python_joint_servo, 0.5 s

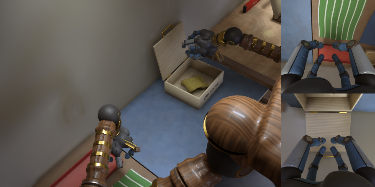R joints 94 44 -99 120 28 -55 -23, 710 -393 277, 80 8 -60, 35 74 57, 30, tips 0 -24 179, 25 0 179, 0 25 179, -24 0 179. L joints 66 62 -101 118 60 -95 18, 553 266 200, 0 0 -100, -81 59 0, 48, tips 0 34 179, 34 0 179, 0 -34 179, -33 0 179. Torso joints 553. Base. Camera -127 717 1471, 50 -45 -74, -72 -69 -7
right.servo_j([1.644, 0.772, -1.730, 2.102, 0.483, -0.957, -0.407])
right.gripper.move(0.030)
right.move_thumb(0.000, -0.024, 0.179)
right.move_index(0.025, 0.000, 0.179)
right.move_middle(0.000, 0.025, 0.179)
right.move_ring(-0.024, 0.000, 0.179)
left.servo_j([1.145, 1.074, -1.755, 2.061, 1.050, -1.653, 0.309])
left.gripper.move(0.048)
left.move_thumb(0.000, 0.034, 0.179)
left.move_index(0.034, 0.000, 0.179)
left.move_middle(0.000, -0.034, 0.179)
left.move_ring(-0.033, 0.000, 0.179)
torso.move(0.553)
base.move(0.000, 0.000, 0.000)

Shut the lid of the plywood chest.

right.servo_j([1.725, 0.617, -1.764, 2.023, 0.303, -0.562, -0.457])
right.gripper.move(0.020)
right.move_thumb(0.000, -0.022, 0.179)
right.move_index(0.023, 0.000, 0.179)
right.move_middle(0.000, 0.023, 0.179)
right.move_ring(-0.023, 0.000, 0.179)
left.move_thumb(0.000, 0.033, 0.179)
left.move_index(0.033, 0.000, 0.179)
left.move_middle(0.000, -0.033, 0.179)
